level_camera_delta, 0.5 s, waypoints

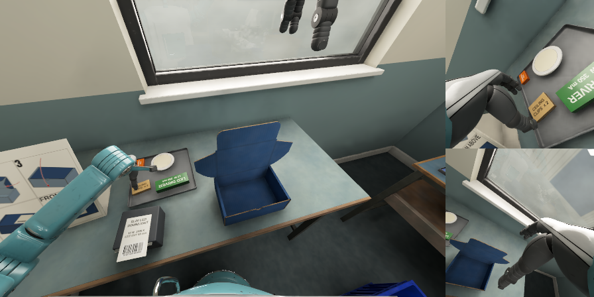R 108 33 260, 0 100 0, 0 0 100, 96, tips 15 -12 123, 21 106 124, 4 106 125. L -341 491 318, -17 98 -9, 44 0 -90, 73, tips 16 -2 124, 21 -91 125, 4 -91 125. Base. Head 0 46. Camera 577, 0 72 69, 100 0 0

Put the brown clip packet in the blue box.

R500500500 L499511501500500500491t500494500i500504500m500503500
